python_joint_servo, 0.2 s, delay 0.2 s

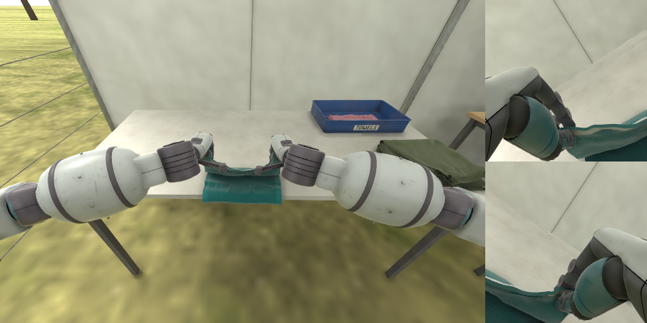R joints 92 47 -73 120 12 -75 75, 782 -117 113, 43 0 -90, 90 0 43, 0, tips 21 48 154, 32 63 155, 6 61 154. L joints 94 48 -75 119 14 -72 75, 790 126 115, 42 0 -91, -91 1 -42, 0, tips 23 -52 152, 30 -70 154, 6 -66 153. Torso joints 394. Base. Head 0 39. Camera 235 0 555, 78 0 -63, 0 -100 0
right.servo_j([1.605, 0.819, -1.279, 2.091, 0.207, -1.301, 1.311])
right.gripper.move(0.000)
right.move_thumb(0.021, 0.048, 0.154)
right.move_index(0.032, 0.063, 0.155)
right.move_middle(0.006, 0.061, 0.154)
left.servo_j([1.637, 0.837, -1.304, 2.073, 0.237, -1.262, 1.310])
left.gripper.move(0.000)
left.move_thumb(0.023, -0.052, 0.152)
left.move_index(0.030, -0.070, 0.154)
left.move_middle(0.006, -0.066, 0.153)
torso.move(0.394)
base.move(0.000, 0.000, 0.000)
head.move(0.001, 0.681)

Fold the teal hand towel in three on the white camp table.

right.servo_j([1.612, 0.814, -1.274, 2.080, 0.216, -1.296, 1.304])
right.move_thumb(0.025, 0.076, 0.143)
right.move_index(0.028, 0.044, 0.147)
right.move_middle(0.007, 0.054, 0.151)
left.servo_j([1.652, 0.837, -1.319, 2.067, 0.236, -1.254, 1.321])
left.move_thumb(0.024, -0.071, 0.144)
left.move_index(0.029, -0.055, 0.148)
left.move_middle(0.006, -0.062, 0.151)
